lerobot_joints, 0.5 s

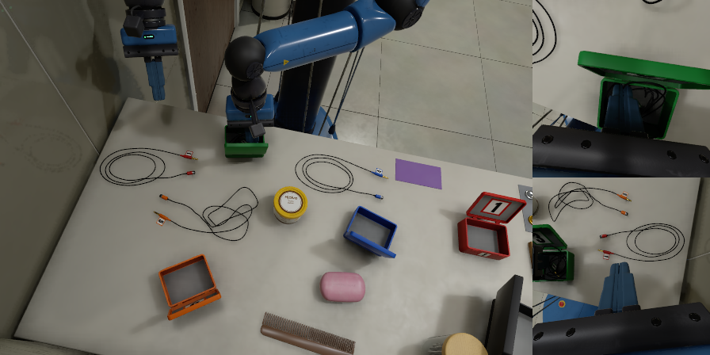R joints 15 -19 124 23 -79 134, 415 -218 145, 50 26 -83, 51 -86 3, 0. L joints -45 6 85 -10 -93 -115, 379 -25 30, 9 15 -98, 36 -93 -11, 0. Torso joints 775. Base. Camera 805 103 714, -46 -9 -89, -34 94 8
{"right_j1.pos": 15.3, "right_j2.pos": -19.2, "right_j3.pos": 123.9, "right_j4.pos": 23.1, "right_j5.pos": -79.3, "right_j6.pos": 134.1, "right_grip.pos": 0, "left_j1.pos": -44.5, "left_j2.pos": 5.6, "left_j3.pos": 85.3, "left_j4.pos": -9.8, "left_j5.pos": -93.0, "left_j6.pos": -115.2, "left_grip.pos": 0, "t1.pos": 775.3, "forward.pos": 0.0, "left.pos": 0.0, "turn_left.pos": 0.0}

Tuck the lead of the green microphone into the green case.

{"right_j1.pos": 15.3, "right_j2.pos": -19.2, "right_j3.pos": 123.9, "right_j4.pos": 23.1, "right_j5.pos": -79.3, "right_j6.pos": 134.1, "right_grip.pos": 5, "left_j1.pos": -44.3, "left_j2.pos": 6.1, "left_j3.pos": 86.5, "left_j4.pos": -8.5, "left_j5.pos": -95.2, "left_j6.pos": -109.1, "left_grip.pos": 0, "t1.pos": 775.3, "forward.pos": -0.1, "left.pos": 0.1, "turn_left.pos": 0.0}
